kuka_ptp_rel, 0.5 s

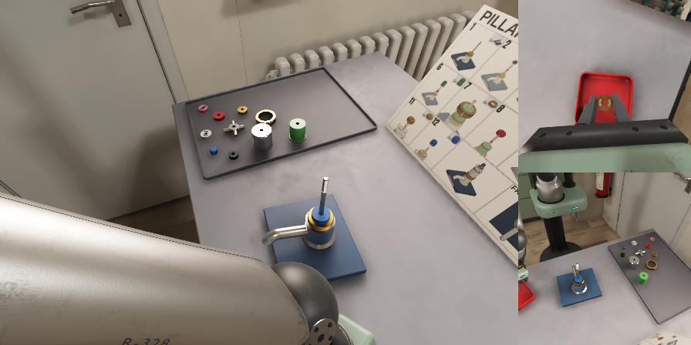R joints 37 45 18 94 -57 33 -98, 600 -310 60, 21 -38 -90, -87 -49 0, 28. Torso joints 482. Base. Camera 527 -292 530, 13 63 -76, 95 -31 -9

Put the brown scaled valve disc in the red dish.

PTP_REL {A1 -2.23, A2 3.26, A3 -3.12, A4 -0.09, A5 -3.01, A6 -3.20, A7 4.11}
GRIP(18.0)
